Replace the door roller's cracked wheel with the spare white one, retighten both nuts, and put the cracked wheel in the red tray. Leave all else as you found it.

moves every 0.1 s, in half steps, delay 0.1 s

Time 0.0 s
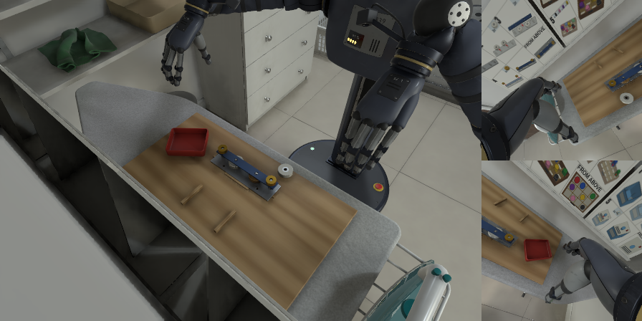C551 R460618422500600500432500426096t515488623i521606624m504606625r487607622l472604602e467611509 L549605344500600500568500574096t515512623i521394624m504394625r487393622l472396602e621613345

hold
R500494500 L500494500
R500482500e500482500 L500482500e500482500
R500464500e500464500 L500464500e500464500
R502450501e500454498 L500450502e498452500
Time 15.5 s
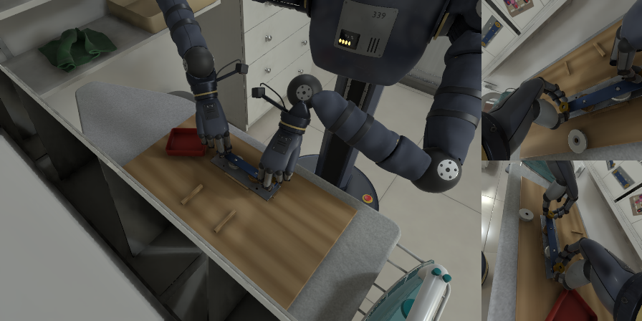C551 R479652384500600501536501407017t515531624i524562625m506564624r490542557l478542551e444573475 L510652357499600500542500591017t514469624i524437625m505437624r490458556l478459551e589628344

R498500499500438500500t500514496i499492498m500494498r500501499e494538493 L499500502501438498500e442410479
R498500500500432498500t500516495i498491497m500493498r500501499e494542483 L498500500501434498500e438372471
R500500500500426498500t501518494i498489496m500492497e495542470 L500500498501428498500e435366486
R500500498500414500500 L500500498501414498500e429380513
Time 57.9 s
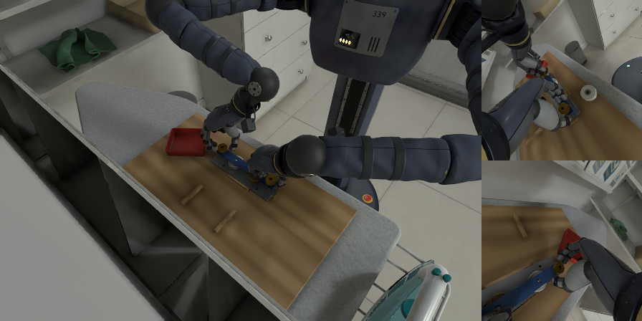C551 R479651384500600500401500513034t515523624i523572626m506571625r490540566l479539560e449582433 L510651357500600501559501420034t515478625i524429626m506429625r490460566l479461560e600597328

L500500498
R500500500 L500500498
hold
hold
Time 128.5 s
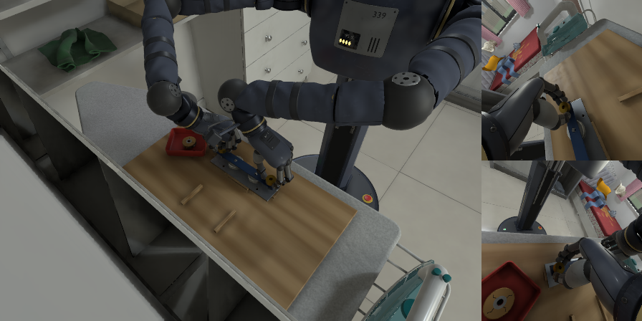C551 R478651383500600500600500506020t515529625i524564626m506564626r490540566l478539560e443584453 L509651357500600500427500568021t515471624i523435626m507436625r490460566l478461560e563588348

R500500502500604500500t502509497i499497499m500495498r500500497 L500500502500602500500t500494499i500506499m499504499r500500498l501499498e548514458
R500500502500604500500t502510497i499495498r500500497l501501497 L502500501500604500500t500490497i499507498m500507498r500500497e555508454
R500500502498596500500t502511497m499494497r500500497e504486577 L502500501500596500500t500489497i499507498m500507498l501499497
R500500502498586500500t502512496i499494498m499493497r500500497l500500498 L502500501500586500500t500488496i499507498m500507497r500500497
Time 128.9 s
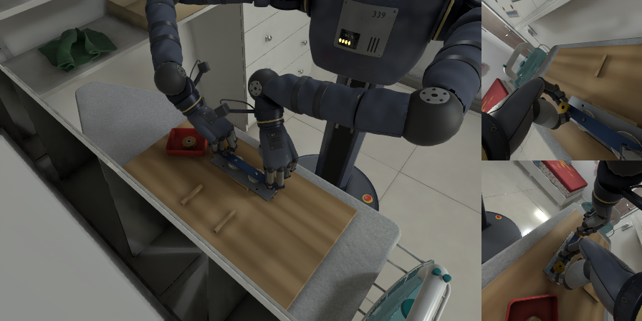C551 R478651384499600501578501437018t515531624i524565625m506564625r490540562l479540557e443582471 L509651357500600500492500600019t516471624i524437625m506437625r490460563l479460557e574589340

R500498500498578500500m500494498r500500497l500500498 L502500501500576500500t499487496r500500497l500500498
R500498500500570500500r500500497l500500498e505486530 L502500500500570500500r500500497l500500498e556492468
R502498500500566500500t501509498i499495499l500501498 L502500500500564500500r500500497l500500498
R502500500500564500500t501507498m500495498r500501497l500501498e502492508 L502500500500562500500
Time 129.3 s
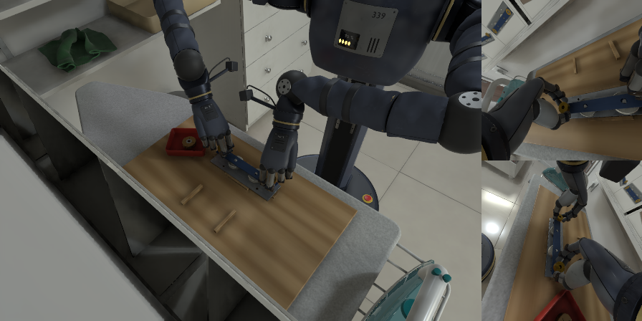C551 R478651384500600501535501406018t515531624i524565625m506564625r490540559l479540554e444579477 L509651357500600499543500590018t516470624i524438625m506437625r490460560l479460555e584586333

R502500501500564500500i499496499l500501498 L501500498502564500500m500506498r500499497l500499498
R500500502500568500500t501510497i499496499l500501498 L501500498502568501500
R500500500500570500500t502512497i499494499m499494498r499501499 L501500498502568501500e557486478
R500500498500580502500i499494498 L501500498500576500500r499499499l500499498
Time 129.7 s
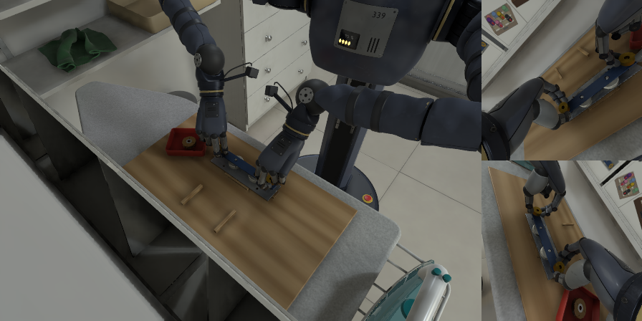C551 R479651384500600501487501401018t515531624i524565625m506564625r490541557l478542552e444580476 L510651357500600500581500559018t516470624i524438625m506437625r490459557l478459553e596584328

R500500498500590502500t501510497m500495498r500502499l500500499 L501500498502588500500
R500500498498588500500t501511497e497504417 L501500498502586500500e545472489
R500498498498576500500m500495498 L501500496502574501500t499488496r500498499
R500498498500566502500t501512497 L501500496502566500500
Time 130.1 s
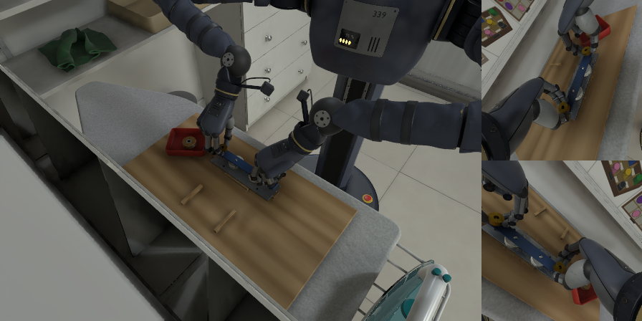C551 R479651384500600499433500426018t515530624i524564625m506563625r490543556l478542551e443581461 L510651357500600499600500502018t516470624i524438625m506437625r490458556l478458551e604579326

R500500498502564500500 L499500496502562500500
R500500500502562500500t501511497i499495499m500496498e512502427 L499500496502560500500e500498500
R500500500502562501500t501508498i499497499m500497499 L499500496502560501500e503556495
R500498500500562502500 L497500497502560500500e506598499
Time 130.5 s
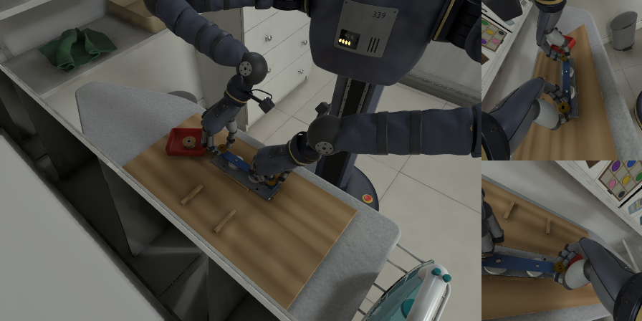C551 R479651384500600500409500458018t515530624i524564625m506563625r490543556l478542551e444582450 L510651357500600499593499463018t516470624i524438625m507437625r490457556l478458551e604578326

R500500498500572500500 L499500496502572500500t498490498i499505499e483604508
R500500498500588500500 L500500498500588500500t499488497i499506498
R500500500502600500500 L500500498500600500500
R500500498502604500500t501510497i499495499m500496498 L498500499500606500500
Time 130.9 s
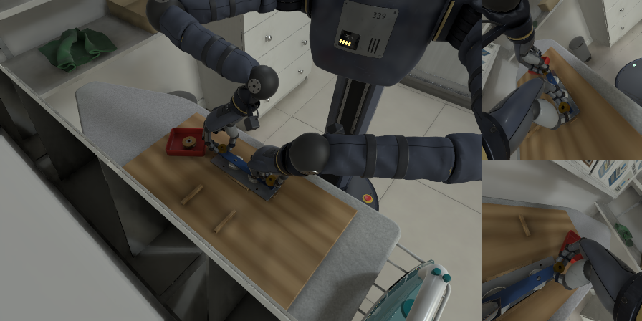C551 R479651384500600500403500524019t515530624i523565625m506563625r490543556l478542551e449588433 L510651357500600500550500414018t515470624i524438625m507436625r490457556l478458551e597598329

R498500499500578500500t501512497m500495498 L498500499502580500500
R498500500500538500500i499494499e527380457 L498500500500538498500e463500517
Re525366465
R498498500t502509498i499495499
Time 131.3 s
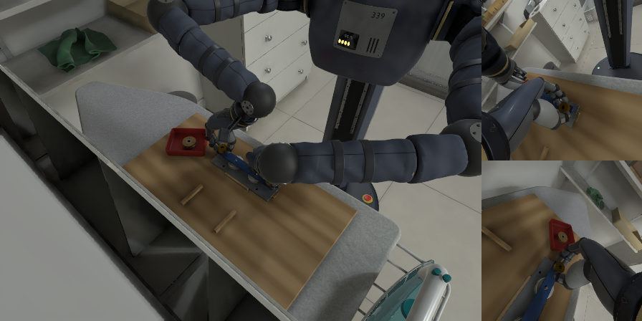C551 R479651383500600500418500557018t514531624i523564625m506564625r490543556l478542551e454574425 L510651357500600500516500401018t516470624i524438625m507437625r490457556l478458551e588599333

Rt502508498i500496499m500496499 Lt498490497i499505499m500506498
Rt502507498 Lt499493498i499504499m500505498
L498500500500500500500
R498500500500498500500t501506498i499498499m500498499 Lt499494498i499503499m500504498
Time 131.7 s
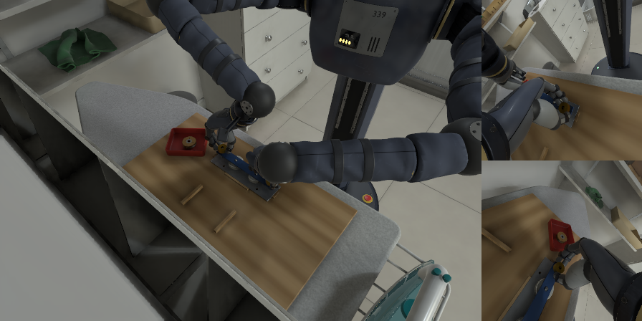C551 R479651383500600500418500557019t515530624i524564625m506563625r490543556l478542551e454572424 L510651357500600500516500401019t515471624i524438625m507437625r490457556l478458551e588599333

R498500500500494500500t500502500i500499500m500499500 L498500499500494500500t500498500i500501500m500501500
R498500500500480500500t500499500i500501500m500501500 L498500499500480500500t500501500i500499500m500499500
R498500500500446500500t500498500i500503500m500503500 L500500500500446500500t500502500i500498500m500498500
R500500500500416500500t500498500i500504500m500504500e487480532 L500500500500414500500t500503500i500496500m500497500e573488469
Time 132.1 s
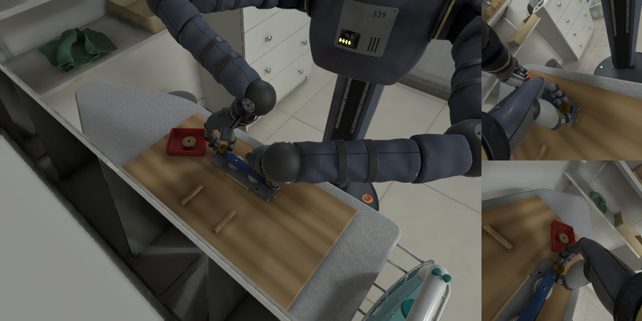C551 R478651383500600500408500540023t515527624i524565625m506564625r490543556l478542551e453571426 L509651356500600500534500406022t515473624i524436625m507435625r490457556l478458551e592599331

R502498501500406500500t500496500i500505500m500505500 L502500500500404500500t500504500i500495500m500495500
R502498501500406500500t500496500m500505500r500499502l500499501e480480556 L502498501500406500500i500493500m500495500r500501502l500501501
R500500502500414500500r500498506l501498505e473496568 L501498504500414502500i500496500r500502506l501502505
R499500502500424500500i500501500r500498504l501499504e472516574 L499498502500424502500r500502504l500502504
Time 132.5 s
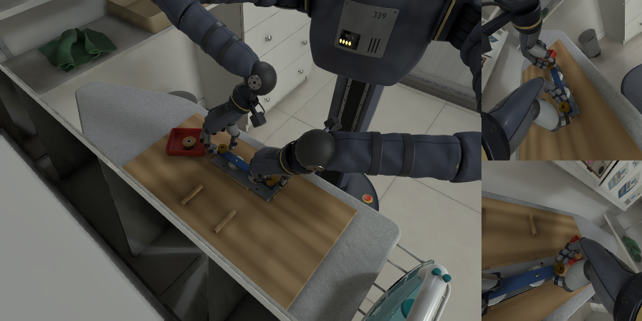C551 R479651383500600501403500474032t515523624i524570625m506570625r490542558l478540552e449568438 L510651356500600499585499448032t515476624i524429625m507430625r490458558l478459553e605592326

R499500502498430499500r500498506l501499506e473528585 L500500502500428502500t500501500m499499500r500502506l500500504e517480494
R500500500498430499500r500499505e474526592 L500500502500428500500r500501505l500501504
R500500502500428500500l500499504e480530597 L502500501502426500500l501501504
R500500502500424500500 L500498500500424500500r500500502
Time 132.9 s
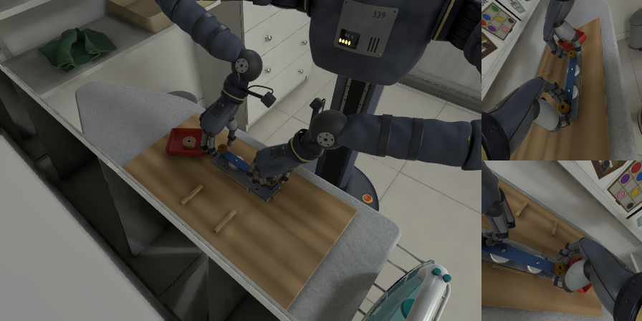C551 R479651384500600501430500429033t515523624i524571625m506571625r490540565l479539559e444574456 L510651357500600500600500498033t515477624i524429625m506429625r490460565l478461558e607589326

R499502502500416498500r500500501 L498500500500414500500r500500501
R498500500500410498500 L498500500500408500500
R498500500500414498500 L498498500498414500500
R498500500500424498500 L498498500498422500500
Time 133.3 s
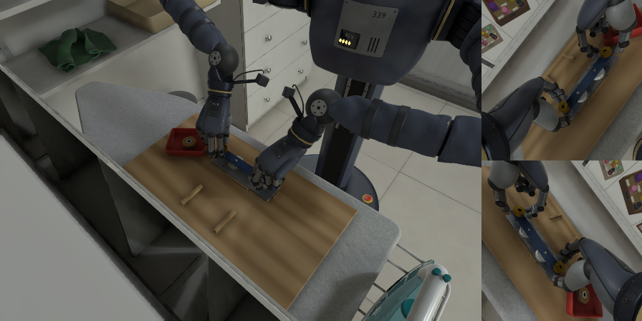C551 R479651384499600501485501401033t515523624i524571625m506571625r490540566l478539560e444575473 L510651357500600500582500557033t515477624i524429625m506429625r490460566l479461559e599594328

R500500498500430498500 L500500500500428498500
R499498496498438499500 L500502498500436498500
R497498497498442499500 L500502500500440498500e446510525
R498500499500444500500e497514497 L500500500500442498500
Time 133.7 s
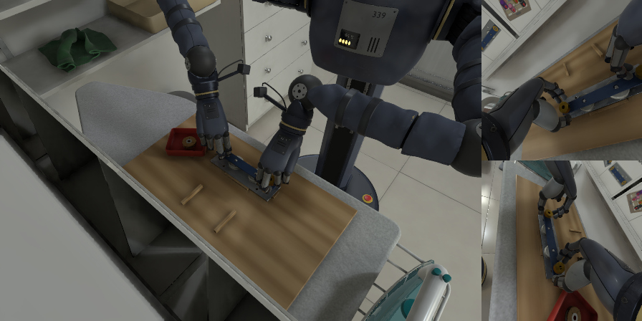C551 R479651384500600501532501405033t515523624i524571625m506571625r490540566l478539560e444573475 L510651357499600500546500589033t515477624i524429625m506429625r490460566l479461559e588598333

R498500500500438500500e495538495 L500500500500440498500e451506526
R499502502500432500500e495546487 L500502502500434498500e441484530
R500498500500426498500e494544475 L499500502500428498500e439462531
R502498500500416498500 L498498499500416500500e437464537
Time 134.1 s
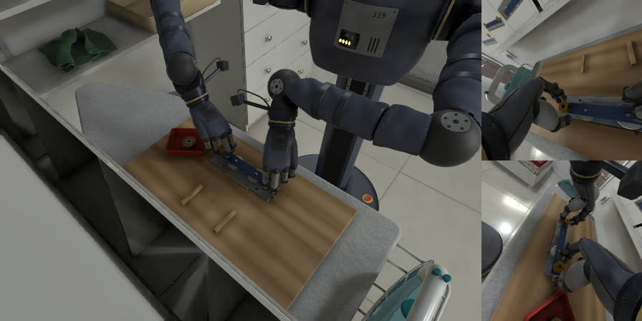C551 R478651384500600501572501431033t515523624i524571625m506571625r490540566l478539560e443581472 L509651357500600500499500600033t515477624i524429625m506429625r490460566l479461559e576595339

R502500500500404500500 L500500498500406500500e440486543
R501500498500398500500 L500500500500400500500e443478544
R501500496500400500500 L502500500500400500500e452470540
R501500498500432500500 L500496498500432500500e471474525
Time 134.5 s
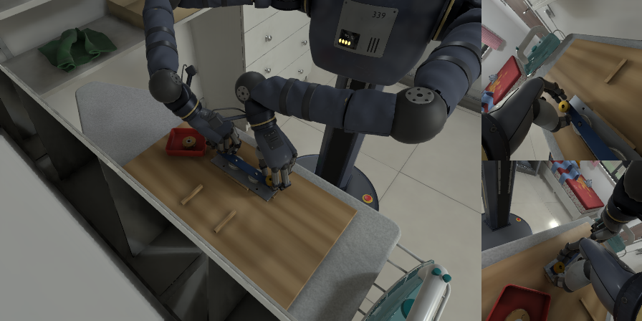C551 R478651384500600500599500486033t515523624i524571625m506571625r490540566l478539560e443583461 L509651357500600500441500581033t515477624i524429625m506429625r490460566l479461559e567592345

R500498500500470500500 L500498500500472500500
hold
hold
R502500500500504502500t500503500i500499500m500498500 L500500500500504500500t500498500i500503500m500502500
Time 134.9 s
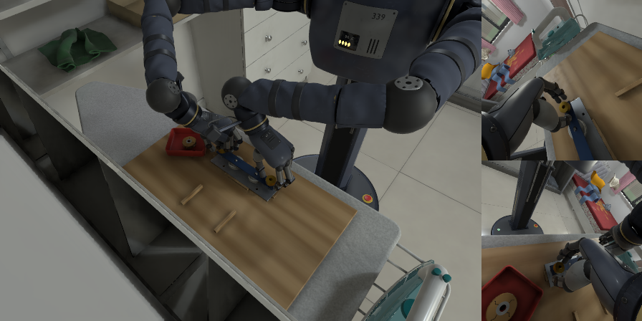C551 R478651384500600500600500508033t515523624i524571625m506571625r490540566l478539560e444584453 L509651357500600500425500566033t515477624i524429625m506429625r490460566l479461559e563589348

R502502500t500505500i500491500m500495500 Lt500496500i500506500m500505500
R500502502500504500500t500505500 L500500500500504500500
R500500502500506500500t500505500i500496500m500495500 L500500500500506500500t500496500i499506500m500505500
R500498500500508500500t500504500i500501500m500495500 L500500500500508500500t500497500m500505500
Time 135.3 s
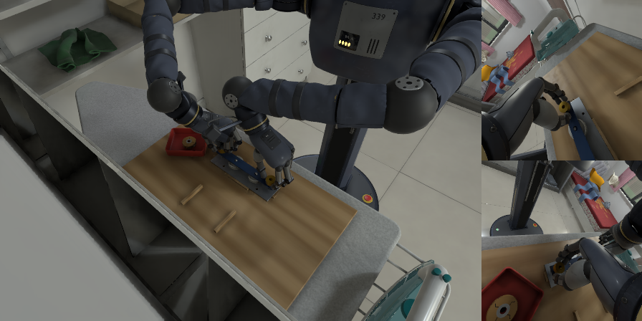C551 R479651384500600500600500505022t515528624i524564625m506566625r490540566l478539560e443584454 L509651357500600500427500569024t515473624i524435626m506434625r490460566l479461559e564589348

R500500500500516500500t500501500i500499500m501500500 L502500500500514500500t500497500i500501500
R500500500500548500500t501504499i499496499m500499499r500500499l501500499 L502500501502546500500t500497500m500500499e517502484
R500500502500580500500t501509497i499493498m500497498r500500497l501500497 L500500502502582500500i500504499m500502499e537506467
R500500502500598500500t502512496i499492498m500495498 L500500502500600500500t500492498i499507498m500504499r500500498l500499498e552512457
